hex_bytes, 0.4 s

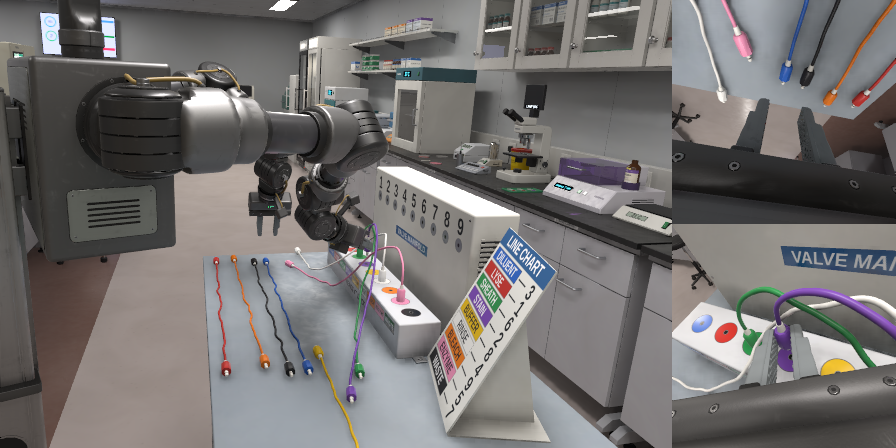R 93 390 1292, 61 45 66, 73 0 -68, 15. L -172 409 1444, -11 90 43, -97 0 -24, 32. Base. Camera 519, 1 25 97, 100 -5 0

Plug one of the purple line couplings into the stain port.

6F080088581A7FF7F0FF5800800800800800800B4E800800800
